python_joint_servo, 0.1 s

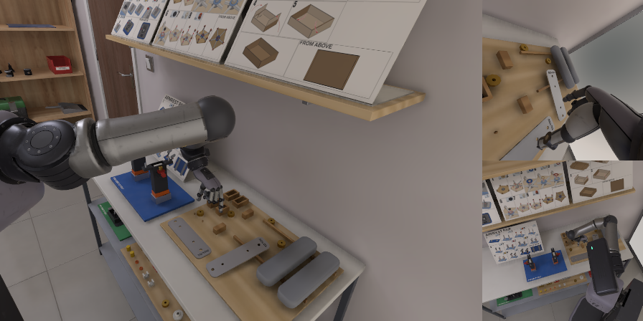R joints 122 65 29 109 85 93 -27, 355 -364 127, -14 9 -99, -47 -88 -1, 52, tips 13 -5 105, 13 84 105, 6 37 62, -9 34 56. Torso joints 820. Base. Camera -325 -523 655, 88 9 -47, 13 -99 5
arm.servo_j([2.136, 1.130, 0.514, 1.895, 1.486, 1.629, -0.480])
arm.gripper.move(0.052)
arm.move_thumb(0.013, -0.005, 0.105)
arm.move_index(0.013, 0.084, 0.105)
arm.move_middle(0.006, 0.037, 0.062)
arm.move_ring(-0.009, 0.034, 0.056)
torso.move(0.820)
base.move(0.000, 0.000, 0.000)

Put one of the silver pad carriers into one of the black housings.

arm.servo_j([2.161, 1.370, 0.426, 1.801, 1.413, 1.642, -0.506])
arm.move_index(0.013, 0.084, 0.106)
